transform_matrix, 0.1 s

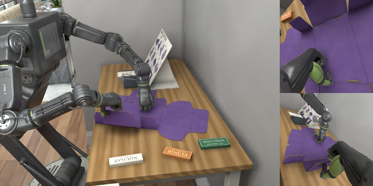R 443 -197 119, 2 32 -95, 63 73 26, 10, tips 16 18 107, 20 42 63, 6 44 74, -10 40 66, -21 39 60. L 520 39 -2, -15 43 -89, -31 83 46, 8, tips 16 -18 107, 21 -42 63, 7 -40 69, -10 -40 66, -22 -39 60. Base. Camera 783 -1137 701, -20 87 -45, 98 19 -6
right matrix: -0.774 0.632 0.021 0.443 0.604 0.729 0.321 -0.197 0.188 0.262 -0.947 0.119; gripper: 0.010; thumb: 0.016 0.018 0.107; index: 0.020 0.042 0.063; middle: 0.006 0.044 0.074; ring: -0.010 0.040 0.066; little: -0.021 0.039 0.060
left matrix: -0.939 -0.312 -0.145 0.520 -0.343 0.833 0.434 0.039 -0.014 0.457 -0.889 -0.002; gripper: 0.008; thumb: 0.016 -0.018 0.107; index: 0.021 -0.042 0.063; middle: 0.007 -0.040 0.069; ring: -0.010 -0.040 0.066; little: -0.022 -0.039 0.060
base: 0.000 0.000 0.000

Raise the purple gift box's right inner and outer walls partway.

right matrix: -0.775 0.632 0.018 0.447 0.603 0.731 0.320 -0.157 0.189 0.259 -0.947 0.137; gripper: 0.009; ring: -0.010 0.040 0.067; little: -0.021 0.039 0.059
left matrix: -0.941 -0.295 -0.166 0.515 -0.338 0.822 0.459 0.041 0.001 0.488 -0.873 -0.012; gripper: 0.009; index: 0.021 -0.042 0.064; middle: 0.006 -0.043 0.074; little: -0.021 -0.039 0.060
